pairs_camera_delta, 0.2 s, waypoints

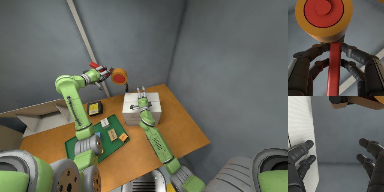R -25 -22 722, -18 -69 70, -2 -71 -71, 89, tips 18 -52 146, 18 53 146, -18 53 147, -18 -53 147. L -252 -153 640, 36 -42 83, -64 53 55, 15, tips 19 15 146, 18 -16 146, -18 -17 146, -18 14 145. Base. Head 0 48. Camera 808, 0 -67 -74

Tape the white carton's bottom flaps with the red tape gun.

R: position x=+1 y=+7 z=+7 rotation rx=-0.1 ry=-0.4 rz=+0.5 grip=+2 thumb thumb_x=+1 thumb_y=-2 thumb_z=+0 index index_x=+0 index_y=+0 index_z=+0 middle middle_x=+0 middle_y=+0 middle_z=+0 ring ring_x=+0 ring_y=-14 ring_z=-3 | L: position x=+67 y=-10 z=+0 rotation rx=-0.1 ry=-5.9 rz=+5.3 grip=-14 thumb thumb_x=+0 thumb_y=-33 thumb_z=-21 index index_x=+0 index_y=+46 index_z=-34 middle middle_x=+0 middle_y=+46 middle_z=-32 ring ring_x=+0 ring_y=-42 ring_z=-28 | base forward=+0 left=+0 turn_left=+0.0 | head pan=-1.0 tilt=-0.7
